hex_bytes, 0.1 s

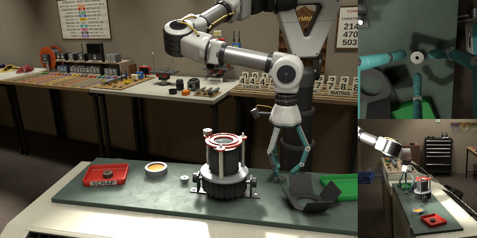R 279 468 880, 0 100 0, 76 0 65, 42, tips 0 -27 199, 24 14 199, -24 14 199. Base. Camera 1364, -2 32 95, 100 5 0

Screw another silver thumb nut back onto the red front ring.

7FB8007FF7FF7FD7F4C28800800800800800800800800800800800800
